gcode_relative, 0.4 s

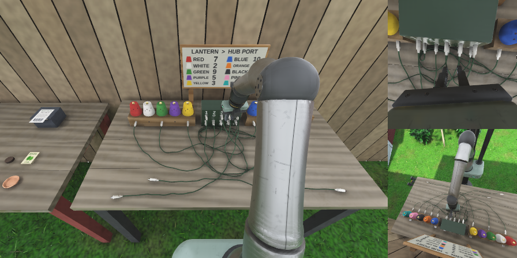R 645 -27 134, 27 5 -96, 17 -98 0, 22. Base. Head 0 46. Camera 13 150 703, 70 0 -72, 0 -100 0

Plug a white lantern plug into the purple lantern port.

G91 G1 X-56.0 Y80.1 Z-0.8 A-0.2 B0.1 C12.7 S22.4
